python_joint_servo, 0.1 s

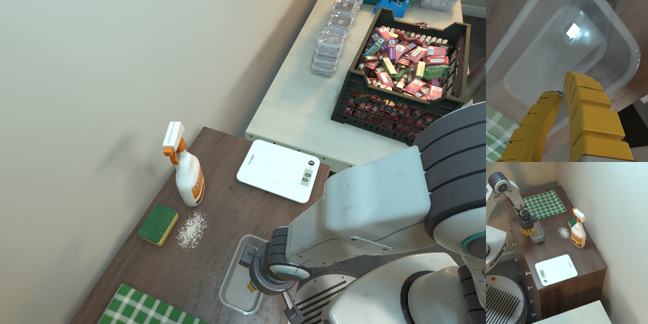R joints -56 32 132 8 41, 256 294 29, 8 12 -99, 27 -96 -9, 13. Torso joints 511. Camera 158 366 668, 54 -20 -82, -38 -93 -2
arm.servo_j([-0.980, 0.561, 2.297, 0.137, 0.710])
arm.gripper.move(0.013)
torso.move(0.511)

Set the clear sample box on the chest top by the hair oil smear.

arm.servo_j([-0.981, 0.562, 2.296, 0.136, 0.711])
arm.gripper.move(0.042)
